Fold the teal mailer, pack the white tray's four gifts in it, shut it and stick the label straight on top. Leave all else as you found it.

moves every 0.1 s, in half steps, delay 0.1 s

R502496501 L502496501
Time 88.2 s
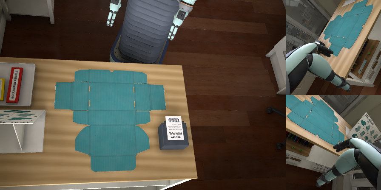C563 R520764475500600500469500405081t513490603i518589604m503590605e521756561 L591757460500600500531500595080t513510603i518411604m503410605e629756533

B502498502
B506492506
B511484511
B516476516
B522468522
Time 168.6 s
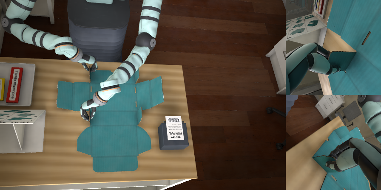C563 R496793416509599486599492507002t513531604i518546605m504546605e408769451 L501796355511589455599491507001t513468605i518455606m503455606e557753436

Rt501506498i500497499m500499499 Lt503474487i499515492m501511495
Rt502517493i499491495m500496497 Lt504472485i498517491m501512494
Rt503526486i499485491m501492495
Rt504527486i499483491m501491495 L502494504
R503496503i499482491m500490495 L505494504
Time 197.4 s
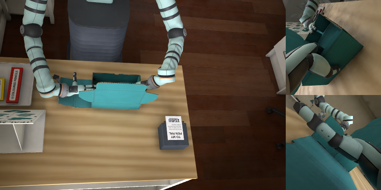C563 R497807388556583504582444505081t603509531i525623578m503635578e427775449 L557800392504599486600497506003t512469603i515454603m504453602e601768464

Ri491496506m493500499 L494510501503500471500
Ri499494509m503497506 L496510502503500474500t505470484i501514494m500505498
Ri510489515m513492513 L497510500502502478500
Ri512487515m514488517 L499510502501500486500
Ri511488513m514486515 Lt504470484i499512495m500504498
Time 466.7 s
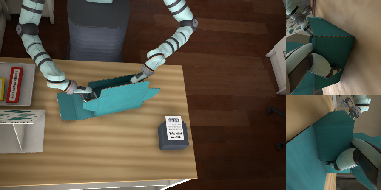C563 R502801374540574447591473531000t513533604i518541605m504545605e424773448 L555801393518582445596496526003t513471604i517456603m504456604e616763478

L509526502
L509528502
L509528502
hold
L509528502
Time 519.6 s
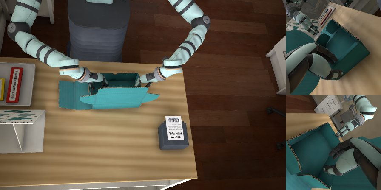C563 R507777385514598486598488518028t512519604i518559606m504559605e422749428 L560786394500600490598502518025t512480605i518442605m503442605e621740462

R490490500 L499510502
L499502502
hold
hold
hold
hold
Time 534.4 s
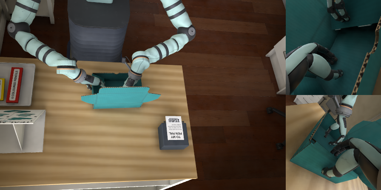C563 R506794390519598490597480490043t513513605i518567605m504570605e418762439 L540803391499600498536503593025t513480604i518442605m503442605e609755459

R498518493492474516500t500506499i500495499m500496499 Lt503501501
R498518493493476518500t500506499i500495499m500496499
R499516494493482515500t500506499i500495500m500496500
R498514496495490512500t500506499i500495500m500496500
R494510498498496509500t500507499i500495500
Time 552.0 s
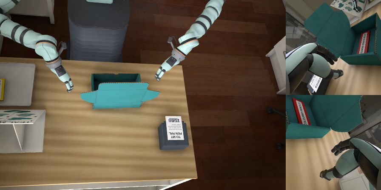C563 R469782388500600500566500425056t513505605i518574605m504574605e393744444 L576768402483597480559526576025t512480605i518442605m503442605e636719489

R417506497500464500500
R417504497500464500500
R417504497500464500500
R419506498500464500500
R418506500500464500500
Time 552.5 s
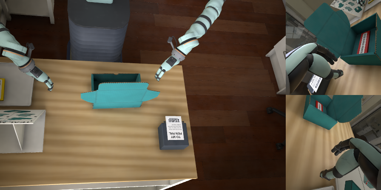C563 R444784386500600500589500454056t513505605i518574605m504574605e381737455 L576768402484597480559526576025t512480605i518442605m503442605e636719489

R419504498499464502500
R419506498499464502500
R419506498502464501500
R419508498502464501500
R416514498500464503500
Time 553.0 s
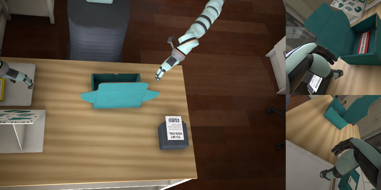C563 R423786385501600500599499484056t513505605i518574605m504574605e380736456 L576768402484597480559526576025t512480605i518442605m503442605e636719489

R410522499500464503500
R408532499500464503500
R414536497500468503500
R449522499500480503500
R485506503
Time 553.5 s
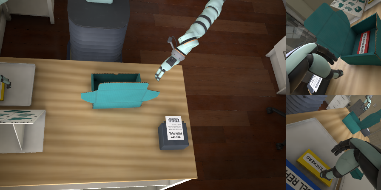C563 R400793384502600500599498515056t513505605i518574605m504574605e386739449 L576768402484597480559526576025t512480605i518442605m503442605e636719489

hold
hold
hold
hold
R503498500
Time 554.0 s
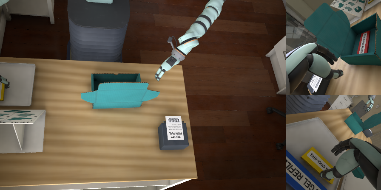C563 R399794384500600500599500516056t513505605i518574605m504574605e387739448 L576768402484597480559526576025t512480605i518442605m503442605e636719489

R504496501
R503496503
hold
hold
R500506500500502500500i500499500
R499516494t500506500i500496500m500498500
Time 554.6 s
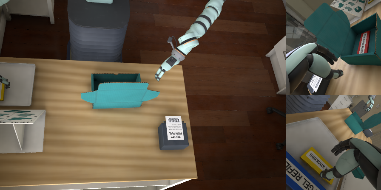C563 R399794384500600500599500516056t513505605i518574605m504574605e387739448 L576768402484597480559526576025t512480605i518442605m503442605e636719489

R501518493500502500500t500502500i500497500
R499516494499504502500t500504500i500497500
R500518497t501511499i500492500m500495500
R500520503t500502500i500498500m500499500
R500516503t500497500i500502500m500499500
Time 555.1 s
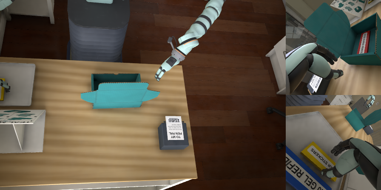C563 R399800382500600500599500514046t513511605i518568605m504571605e390741445 L576768402484597480559526576025t512480605i518442605m503442605e636719489

R500512503
Rt500495500
Rt500498500
Rm499500500
hold
Rt500503500i500497500m499497500
Rt500509500i500491500m500492500
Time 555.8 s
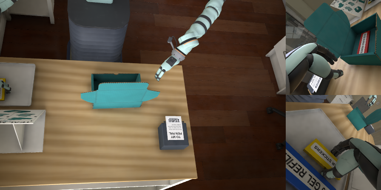C563 R399803382500600500599500514050t513508604i518570605m503570605e391743445 L576768402484597480559526576025t512480605i518442605m503442605e636719489

Rt500505500i500494500m500494500
Rt500506500m500499500
Rt501512498i500494499m500498499
Rt501519496i500489498m500495499
R500494503i500488498
R503470503500502500500t501518496i500486497m500491498
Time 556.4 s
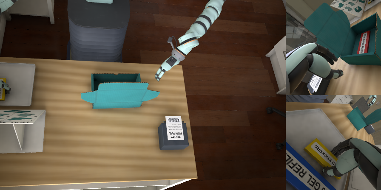C563 R399802382500600500599500514037t513516604i518565605m503566605e391743445 L576768402484597480559526576025t512480605i518442605m503442605e636719489

R512446502500506500500
R536440504500516500500
R560444505500528500500i499487498
R572448507501534498500
R576454508500536497500
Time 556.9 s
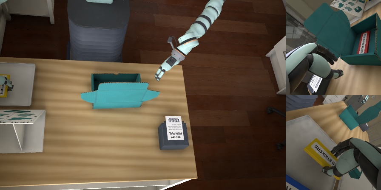C563 R407791383499600500600501501036t513515604i518564605m503565605e384738451 L576768402484597480559526576025t512480605i518442605m503442605e636719489

R579460508500536497500
R582464508500536497500
R585474507500536497500e492486506
R589482508500534497500
R592486508498534499500
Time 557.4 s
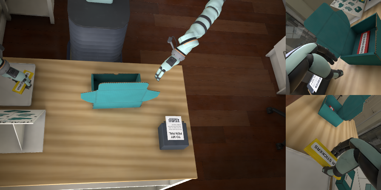C563 R429781385499600501594501467036t513515604i517564605m503564605e379734457 L576768402484597480559526576025t512480605i518442605m503442605e636719489

R593488507498536499500
R595490508500536497500
R595492508498534496500
R595492508498534499500
R593490509498536499500
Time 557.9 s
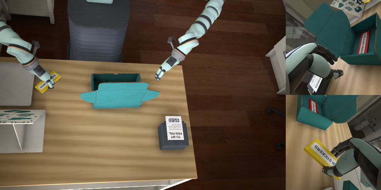C563 R454780387500600501578501438036t513515604i517564605m503564605e383734450 L576768402484597480559526576025t512480605i518442605m503442605e636719489

R593490509498536499500
R596492509500536500500
R599494509500534500500
R603496510498532499500e593534447
R602498511498530499500
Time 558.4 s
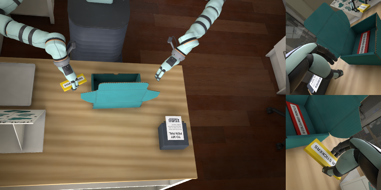C563 R481778388499600501553501415036t513515604i517564605m503564605e400740436 L577768402484597480559526576025t512480605i518442605m503442605e636719489

R600500510500528500500
R600500510500528500500
R602498511498528499500
R600500510498528499500
R595506511500526497500
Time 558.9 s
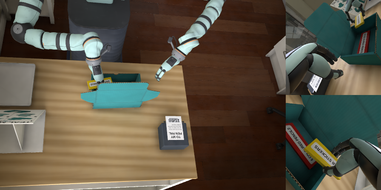C563 R510779391499600500528501404036t513515604i517564605m503564605e431746425 L577769402484597480559526576025t512480605i518442605m503442605e636719489

R573528506500520497500
R547554497500514500500
R520572491
R505576488
R498560493
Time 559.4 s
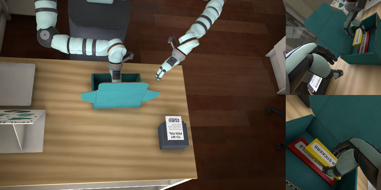C563 R528790391499600501511501401036t513515604i517564605m503564605e452750426 L577769402484597480559526576025t512480605i518442605m503442605e636719489

R494538498t500518496m501493499e499508504
R494518501
R496504502
hold
hold
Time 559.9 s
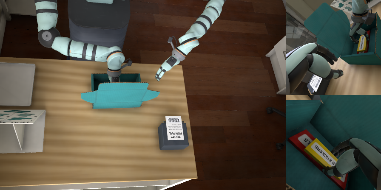C563 R528800389500600501512501401036t512515604i517564605m503565605e452753428 L577768402484597480559526576025t512480605i518442605m503442605e636719489

hold
hold
R496496502
hold
R496496502
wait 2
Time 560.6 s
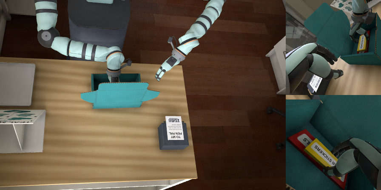C563 R528800389500600501512501401036t512515604i517564605m504565605e451753428 L577769402484597480559526576025t512480605i518442605m503442605e636719489

Rt501514497i500490498m500494498
Rt500505500i500497500m500498500
Rt500499500i500501500m500501500
Rt500499500i500502500m500502500
Rt500499500i500502500m500502500
Rt500499500i500502500m500502500
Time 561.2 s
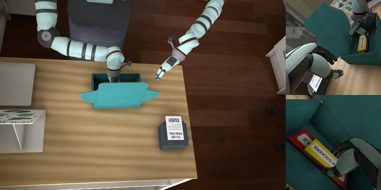C563 R528800389500600501512501401041t512513605i518566605m503566605e451753428 L577769402484597480559526576025t512480605i518442605m503442605e636719489

Rt500495500i500504500m500504500
Rt501496500
Ri500502500m500502500
hold
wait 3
R499494502
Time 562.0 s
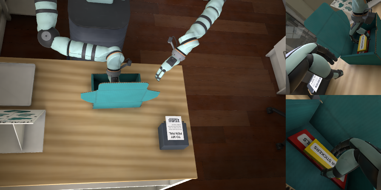C563 R528800389500600501512501401049t513509605i518570605m503570605e451753428 L577768402484597480559526576025t512480605i518442605m503442605e636719489

R499488502
R497452503
R493414502498502499500
R473410501500506500500e483470483
R449428502500512500500e466476485
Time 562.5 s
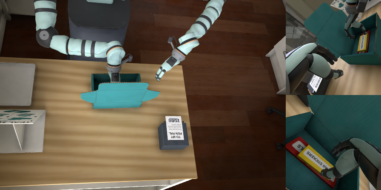C563 R527787389500600500510500401049t513509605i518570605m503570605e450750426 L577768402483597480559526576025t512480605i518442605m503442605e636719489

R421456502500518500500
R399482500502522501500
R391494501502524501500
R391496501502526501500
R391498501502528501500
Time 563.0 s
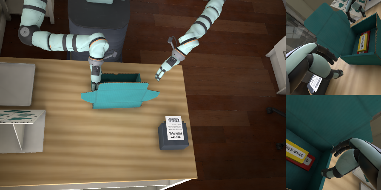C563 R502780389501600500492500400049t513509605i518570605m503570605e433748426 L577768402483597480559526576025t512480605i518442605m503442605e636719489

R391500501502528501500
R392502502500532503500e428490521
R392504502499536502500
R395506502500538500500
R397506503502538501500
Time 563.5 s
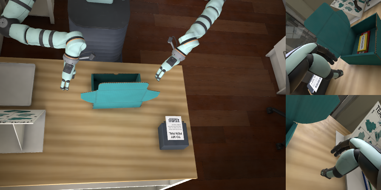C563 R473781389501600500462500407049t513509605i518570605m503570605e412747432 L577768402483597480559526576025t512480605i518442605m503442605e636719489

R397506503502538501500
R397506503502538501500
R398506501502536501500
R398506501500536503500
R399506503499538502500
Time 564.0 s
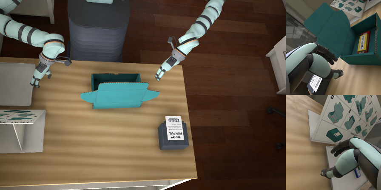C563 R442783389500600500430500429049t513509605i518570605m503570605e393741442 L577768402483597480559526576025t512480605i518442605m503442605e636719489

R399506503500538500500
R398504501500536500500
R399504503502536501500
R399506503502538501500
R401506501499536502500e477492528
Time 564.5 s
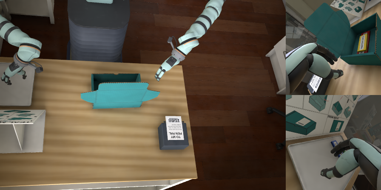C563 R417785389501600501411501455049t513509605i518570605m503570605e384736450 L576768402484597480559526576025t512480605i518442605m503442605e636719489

R399514503499536502500
R399522503499536502500
R401530501499532502500
R409534503502528501500
R443520503499518502500
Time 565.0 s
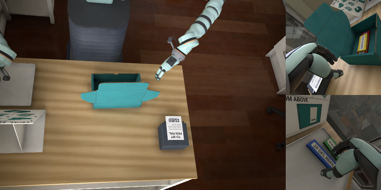C563 R389792389501600500401501486049t513509605i518570605m503570605e379734457 L576768402484597480559526576025t512480605i518442605m503442605e636719489

R483504502499506502500
hold
hold
hold
hold
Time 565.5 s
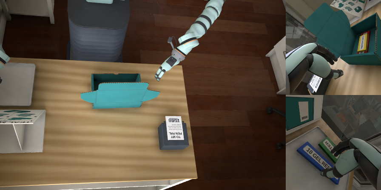C563 R385794389500600500400500492049t513509605i518570605m503570605e378735458 L576768402484597480559526576025t512480605i518442605m503442605e636719489

R502498501
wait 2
R505516504
R506532505
R502528504
R500518503
